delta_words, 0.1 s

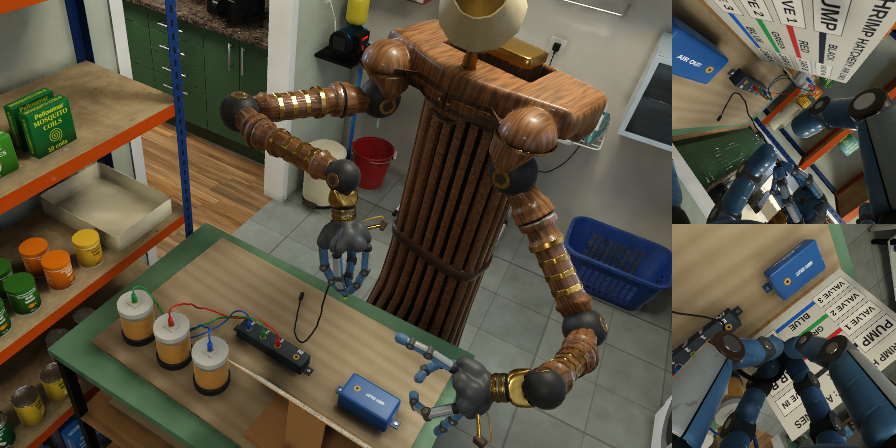R 133 1020 965, 12 92 -36, -35 -30 -89, 7, tips 0 -14 178, 12 1 179, 0 12 179, -14 -1 179. L 288 1072 721, -82 50 28, -35 -5 -94, 28, tips 0 24 163, 146 0 158, 0 -24 163, -146 0 157. Base. Camera 1364, 7 65 76, 99 -11 0

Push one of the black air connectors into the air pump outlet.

R right 17 down 39 near 30 tipaway 4 ccw 1 tipleft 1 close 7t500526483i462500470m500462470r536501472 L right 0 open 1t500500500i500500500m500500500r500500500 B500500500
